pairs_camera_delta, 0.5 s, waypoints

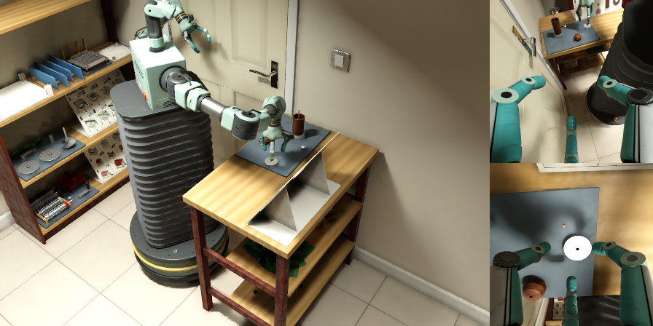R 126 -52 2101, 2 78 63, -93 24 -27, 73, tips 0 -44 146, 38 22 146, -38 22 146. L -227 -592 2388, 55 84 -3, -51 31 -81, 90, tips 0 53 147, 46 -26 147, -46 -26 147. Base. Camera 2183, -2 -77 -63

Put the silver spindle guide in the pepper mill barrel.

R: position x=-8 y=+20 z=+1 rotation rx=-0.1 ry=-2.0 rz=-1.5 grip=+1 thumb thumb_x=+0 thumb_y=-1 thumb_z=+0 index index_x=+0 index_y=+0 index_z=+0 middle middle_x=+0 middle_y=+0 middle_z=+0 | L: position x=+0 y=+0 z=+0 grip=+1 thumb thumb_x=+0 thumb_y=+0 thumb_z=-1 index index_x=+0 index_y=+0 index_z=+0 middle middle_x=+0 middle_y=-1 middle_z=+0 | base forward=+0 left=+1 turn_left=+0.0
